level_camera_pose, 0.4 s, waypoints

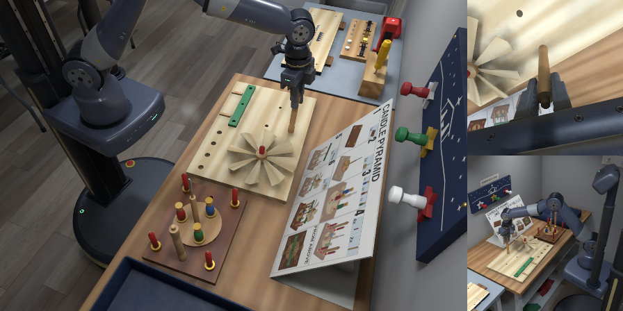R 183 629 726, 11 99 -8, 57 0 82, 19. Base. Camera 774, 0 77 64, 100 0 0
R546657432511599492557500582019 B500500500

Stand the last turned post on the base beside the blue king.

R542648428511599491559501581010
